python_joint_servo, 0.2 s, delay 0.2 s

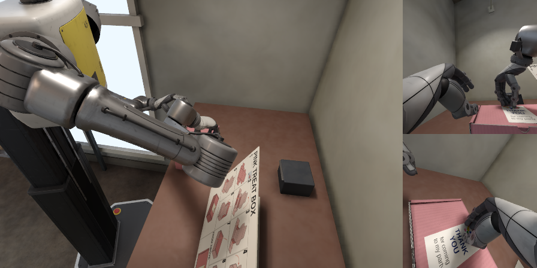R joints 58 21 -103 109 8 -73 104, 463 96 878, 1 6 -100, 94 35 3, 19, tips 16 33 134, 25 68 136, 7 69 135, -11 69 131. L joints -34 32 -26 117 30 25 11, 382 240 925, 71 -54 -44, -61 -17 -77, 39, tips 14 -23 134, 25 -78 135, 7 -79 135, -11 -79 131. Torso joints 866. Base. Camera 345 -654 1551, 10 75 -65, 99 -15 -1
right.servo_j([1.007, 0.374, -1.799, 1.909, 0.131, -1.282, 1.817])
right.gripper.move(0.019)
right.move_thumb(0.016, 0.033, 0.134)
right.move_index(0.025, 0.068, 0.136)
right.move_middle(0.007, 0.069, 0.135)
right.move_ring(-0.011, 0.069, 0.131)
left.servo_j([-0.588, 0.564, -0.456, 2.049, 0.525, 0.431, 0.184])
left.gripper.move(0.039)
left.move_thumb(0.014, -0.023, 0.134)
left.move_index(0.025, -0.078, 0.135)
left.move_middle(0.007, -0.079, 0.135)
left.move_ring(-0.011, -0.079, 0.131)
torso.move(0.866)
base.move(0.000, 0.000, 0.000)

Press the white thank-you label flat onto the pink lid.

right.servo_j([1.077, 0.539, -1.779, 2.090, 0.177, -1.288, 1.804])
right.gripper.move(0.030)
right.move_thumb(0.014, 0.027, 0.134)
right.move_index(0.025, 0.074, 0.136)
right.move_middle(0.007, 0.074, 0.136)
right.move_ring(-0.011, 0.074, 0.131)
left.servo_j([-0.586, 0.566, -0.459, 2.043, 0.523, 0.443, 0.183])
torso.move(0.867)
